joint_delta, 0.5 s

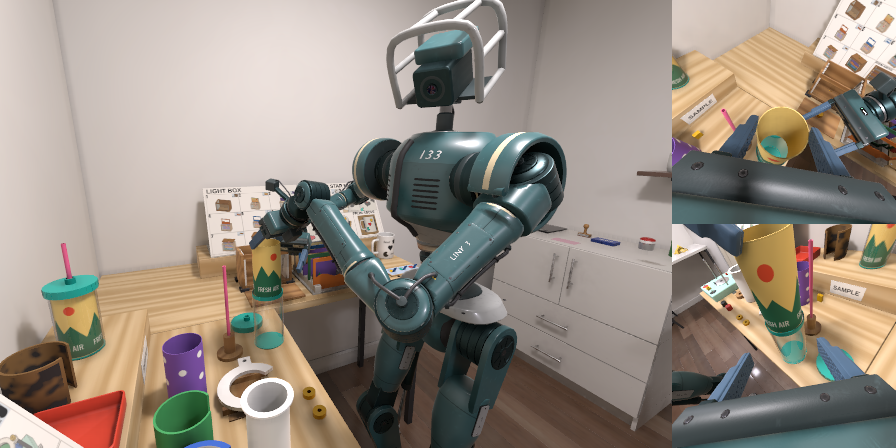R joints -49 60 24 128 -77 36 -56, 341 -270 181, 53 66 -53, 78 -63 -1, 88. L joints 50 1 -60 106 -139 73 13, 406 -190 289, 29 -72 -63, -93 -38 0, 70. Torso joints 485. Base. Camera 599 570 517, -44 -87 -23, -89 45 2

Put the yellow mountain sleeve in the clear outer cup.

L446523464474464427475498 B500500500
